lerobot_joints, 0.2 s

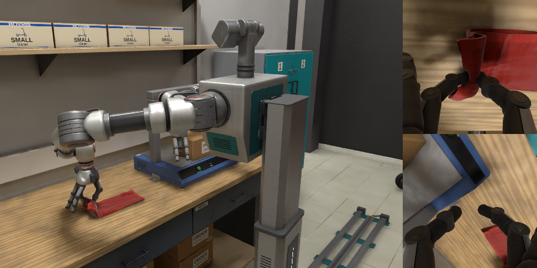R joints 85 19 -91 112 -107 99 131, 427 -60 207, 20 -16 -97, -75 61 -26, 22, tips 0 -21 145, 23 102 129, 0 19 147, -23 101 131. L joints 84 49 -113 79 -89 63 -70, 570 341 61, 0 0 -100, -19 -98 0, 3, tips 0 15 144, 23 -84 143, 0 -6 146, -23 -81 144. Torso joints 846. Base. Camera -531 1085 706, 56 -78 -27, -81 -58 0
{"right_j1.pos": 85.0, "right_j2.pos": 18.8, "right_j3.pos": -91.0, "right_j4.pos": 112.0, "right_j5.pos": -106.7, "right_j6.pos": 99.2, "right_j7.pos": 131.3, "right_grip.pos": 18, "right_thumb_x.pos": 0.0, "right_thumb_y.pos": -20.7, "right_thumb_z.pos": 144.8, "right_index_x.pos": 23.0, "right_index_y.pos": 102.4, "right_index_z.pos": 129.0, "right_middle_x.pos": 0.0, "right_middle_y.pos": 19.2, "right_middle_z.pos": 146.8, "right_ring_x.pos": -23.0, "right_ring_y.pos": 100.9, "right_ring_z.pos": 130.8, "left_j1.pos": 84.1, "left_j2.pos": 48.6, "left_j3.pos": -112.6, "left_j4.pos": 79.1, "left_j5.pos": -88.8, "left_j6.pos": 62.9, "left_j7.pos": -70.2, "left_grip.pos": 3, "left_thumb_x.pos": 0.0, "left_thumb_y.pos": 15.0, "left_thumb_z.pos": 144.4, "left_index_x.pos": 23.0, "left_index_y.pos": -83.9, "left_index_z.pos": 143.1, "left_middle_x.pos": 0.0, "left_middle_y.pos": -6.0, "left_middle_z.pos": 146.1, "left_ring_x.pos": -23.0, "left_ring_y.pos": -80.9, "left_ring_z.pos": 144.1, "t1.pos": 846.3, "forward.pos": 0.0, "left.pos": 0.0, "turn_left.pos": 0.0}

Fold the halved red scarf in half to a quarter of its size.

{"right_j1.pos": 85.0, "right_j2.pos": 18.8, "right_j3.pos": -91.0, "right_j4.pos": 112.0, "right_j5.pos": -106.7, "right_j6.pos": 99.2, "right_j7.pos": 131.3, "right_grip.pos": 17, "right_thumb_x.pos": 0.0, "right_thumb_y.pos": -21.0, "right_thumb_z.pos": 145.0, "right_index_x.pos": 23.0, "right_index_y.pos": 102.1, "right_index_z.pos": 129.2, "right_middle_x.pos": 0.0, "right_middle_y.pos": 19.6, "right_middle_z.pos": 146.9, "right_ring_x.pos": -23.0, "right_ring_y.pos": 103.0, "right_ring_z.pos": 128.7, "left_j1.pos": 87.0, "left_j2.pos": 47.7, "left_j3.pos": -111.9, "left_j4.pos": 83.2, "left_j5.pos": -89.2, "left_j6.pos": 66.0, "left_j7.pos": -65.4, "left_grip.pos": 0, "left_thumb_x.pos": 0.0, "left_thumb_y.pos": -6.7, "left_thumb_z.pos": 133.8, "left_index_x.pos": 23.0, "left_index_y.pos": -88.6, "left_index_z.pos": 140.0, "left_middle_x.pos": 0.0, "left_middle_y.pos": 25.3, "left_middle_z.pos": 126.1, "left_ring_x.pos": -23.0, "left_ring_y.pos": -79.5, "left_ring_z.pos": 144.5, "t1.pos": 846.3, "forward.pos": 0.0, "left.pos": -0.1, "turn_left.pos": 0.0}
